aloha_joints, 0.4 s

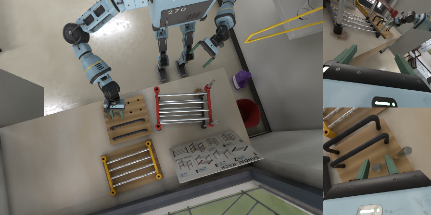R joints 51 72 -57 98 45 -49 52, 509 -500 87, 55 -14 -82, -25 -97 0, 44. L joints -14 21 -18 131 -115 39 -35, 285 52 113, 50 -83 -24, -74 -56 37, 110. Torso joints 490. Base. Camera 698 -269 1190, -16 3 -99, 23 97 -1
[-0.243, 0.360, -0.313, 2.289, -2.015, 0.673, -0.607, 1.00, 0.885, 1.259, -0.992, 1.709, 0.783, -0.855, 0.909, 0.40, 0.490, 0.000, 0.000, 0.000]

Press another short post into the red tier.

[-0.243, 0.361, -0.313, 2.289, -2.015, 0.673, -0.607, 1.00, 0.884, 1.261, -0.991, 1.711, 0.783, -0.855, 0.910, 0.01, 0.490, 0.000, 0.000, 0.000]
